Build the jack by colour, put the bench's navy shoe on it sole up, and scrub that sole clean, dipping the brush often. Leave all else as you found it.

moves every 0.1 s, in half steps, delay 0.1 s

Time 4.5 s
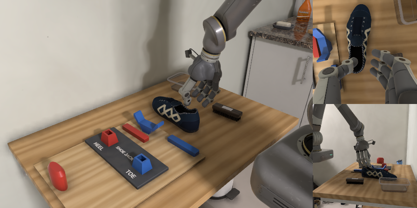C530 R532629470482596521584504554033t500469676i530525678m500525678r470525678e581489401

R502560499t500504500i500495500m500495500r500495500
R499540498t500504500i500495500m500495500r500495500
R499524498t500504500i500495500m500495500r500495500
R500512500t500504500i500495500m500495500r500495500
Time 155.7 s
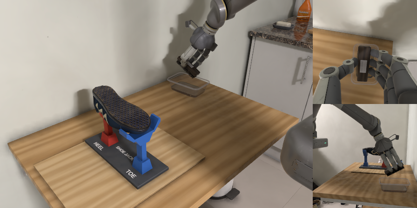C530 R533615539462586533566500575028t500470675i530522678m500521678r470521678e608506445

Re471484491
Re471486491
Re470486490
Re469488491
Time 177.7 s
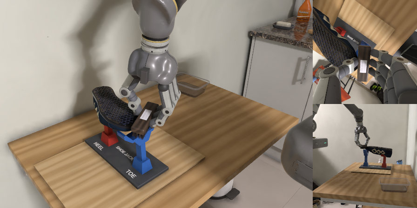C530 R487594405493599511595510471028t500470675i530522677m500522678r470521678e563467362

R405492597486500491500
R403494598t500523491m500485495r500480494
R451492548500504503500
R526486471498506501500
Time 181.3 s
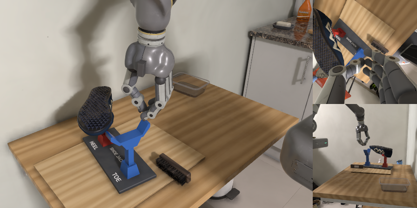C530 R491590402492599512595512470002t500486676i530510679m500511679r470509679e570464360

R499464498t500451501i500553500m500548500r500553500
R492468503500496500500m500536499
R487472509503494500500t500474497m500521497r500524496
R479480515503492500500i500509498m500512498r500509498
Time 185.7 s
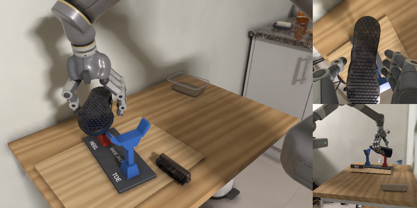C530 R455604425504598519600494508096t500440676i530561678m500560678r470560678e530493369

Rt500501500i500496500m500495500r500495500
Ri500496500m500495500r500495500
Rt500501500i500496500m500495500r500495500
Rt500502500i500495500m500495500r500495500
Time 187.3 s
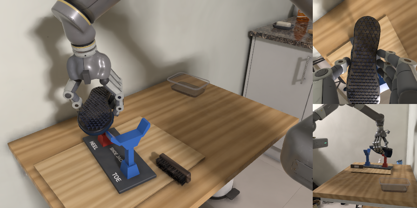C530 R455604425504598519600494508073t500447676i530540678m500543679r470550678e530493369

Rt500505499i500498499m500497499r500497499
Rt500516498i500494498m500491498r500492499
Rt500525496i500489497m500487498r500488499
Rt500526496i500487498m500487498r500487499
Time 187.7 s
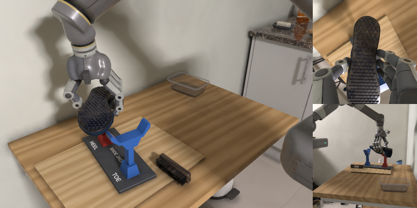C530 R455605425504598519600494508068t500450676i530539678m500541678r470548678e530493369

Rt500527495i500485497m500485498r500485499
hold
Ri500485497
hold
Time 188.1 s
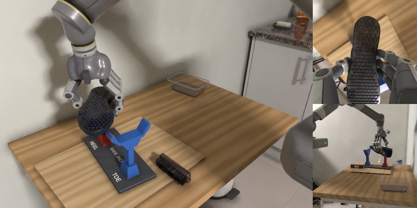C530 R455604425504598519600494508067t500450676i530538678m500540678r470548678e530493369

hold
hold
hold
hold
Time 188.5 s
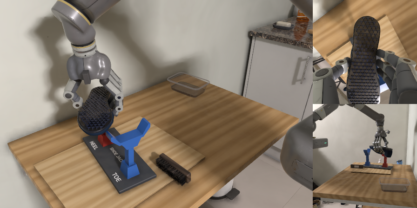C530 R455604425504598519600494508067t500450676i530538678m500540678r470548678e530493369

hold
hold
hold
hold
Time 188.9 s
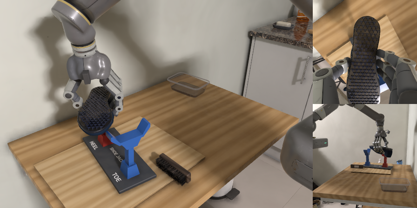C530 R455604425504598519600494508067t500450676i530538678m500540678r470548678e530493369

hold
R502490499496498501500
R503480500492494503500
R506478501492490503500
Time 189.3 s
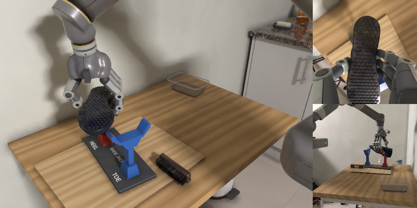C530 R455603425503599516599495510067t500450676i530538678m500540678r470548678e531492370

R507484500494488502500
R508492497496488501500
R509494499498486501500
R510496497500486500500
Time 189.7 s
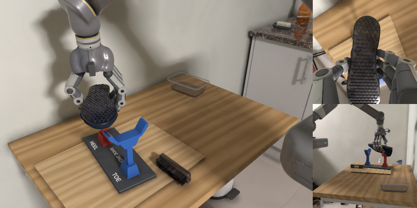C530 R456601425500599514598497520067t500450676i530538678m500540678r470548678e534489372

R510498497500486500500
R509498499498484501500
R510498500498484501500
R512498499500486500500
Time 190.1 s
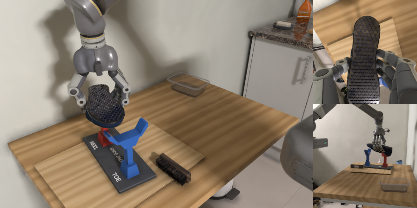C530 R459601424498599513595497531067t500450676i530538678m500540678r470548678e537486373

R509498499501486502500
R509498499498486501500
R511498502498484501500
R511496502498484501500
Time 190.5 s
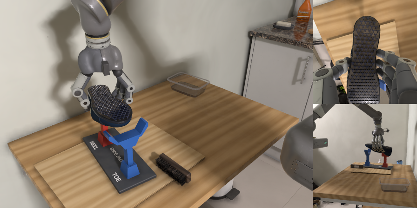C530 R460601424496599513591498542067t500450676i530538678m500540678r470548678e539484374

R510496500498486501500
R510498500500486500500
R511500502500486500500
hold
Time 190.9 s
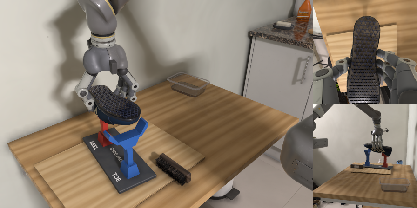C530 R463601424494599512585499552067t500450676i530538678m500540678r470548678e542482375

R502496499498498501500
hold
hold
R503504498504500502500
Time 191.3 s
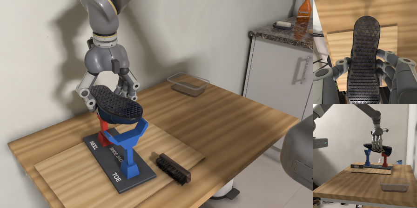C530 R463600424493599511585500553067t500450676i530538678m500540678r470548678e542481376

R504510495506500505500
R504510495506500505500
R504510495508500504500
R502510496508500504500
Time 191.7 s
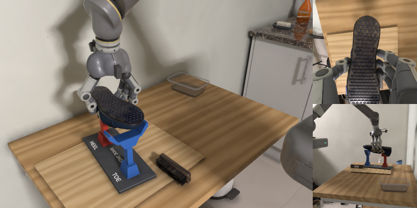C530 R463603423490598517585500553067t500450676i530538678m500540678r470548678e543480373

R502510496508500504500
R503510498508500504500
R503510498506500505500
R502504499
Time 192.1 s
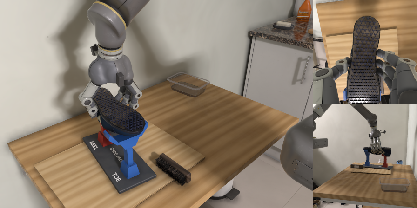C530 R464605423486597522585500553067t500450676i530538678m500540678r470548678e543480370

R502502499501500502500
R500502500
hold
R500502500t500520497i500489498m500489498r500489498
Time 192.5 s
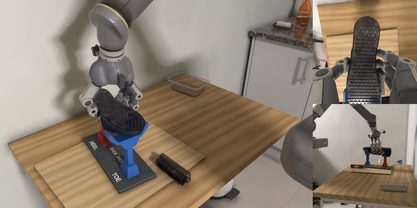C530 R464605423486596522585500553067t500450676i530538678m500540678r470548678e543480370

R500504500t500507500i500496500m500496500r500496500
Rt500499500i500501500m500501500r500501500
Rt500498500i500502500m500502500r500502500
Rt500497500i500503500m500503500r500503500
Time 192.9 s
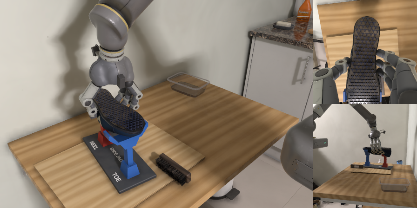C530 R464605423486596522585500553071t500448676i530540678m500542678r470549678e543480370

Rt500496500i500504500m500504500r500504500
Rt500488500i500518500m500518500r500512500
Rt500481500i500525500m500525500r500519500
R501500502t500475500i500529500m500525500r500520500
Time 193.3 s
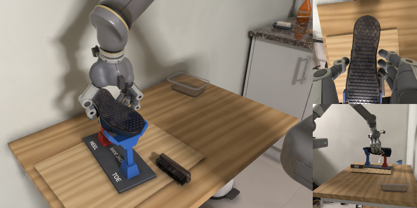C530 R464606423486596523585500553097t500438676i530556679m500558679r470561678e543480370

Rt500474500i500527500m500524500r500525500
Rt500486500i500518499m500517499r500516500
Rt500493500m500510499r500508499
R500496500t500497499
